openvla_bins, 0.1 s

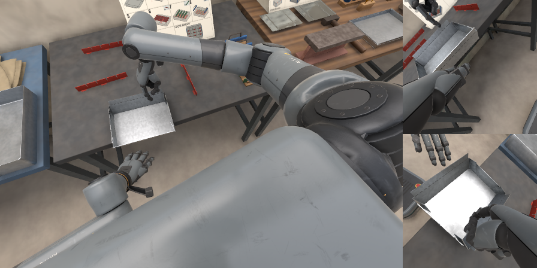R -156 -182 679, 45 20 87, -80 52 29, 0, tips 36 77 94, 30 110 121, 6 40 65, -13 37 60. L -209 163 613, 1 60 80, 11 80 -60, 28, tips 58 -103 74, 33 -143 97, 6 -153 101, -22 -144 97. Base. Camera 1457, 0 -42 -91

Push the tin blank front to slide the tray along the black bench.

128 128 128 128 128 128 0 128 128 128 128 128 128 128 128 128 128 128 128 138 124 134 132 124 120 75 128 128 128 128 128 128 128 128 128 128 128 128 128 128 128
